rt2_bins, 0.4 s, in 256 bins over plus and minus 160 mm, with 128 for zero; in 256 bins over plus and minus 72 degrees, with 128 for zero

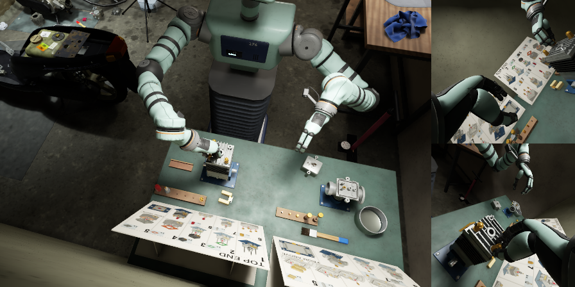R 598 -18 207, 0 1 -100, -12 99 1, 8, tips 13 29 105, 20 50 106, 5 48 106. L 509 260 241, 41 -13 -90, -86 26 -43, 37, tips 12 -14 105, 17 -64 105, 4 -64 106. Base. Camera 933 93 969, -45 -12 -89, -24 97 -1

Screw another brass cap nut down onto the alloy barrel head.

0 128 127 128 128 128 57 255 129 133 126 127 124 127 128 126 126 128 127 128 128 128 128 138 128 128 128 128 128 128 128 128 128 128 128 128
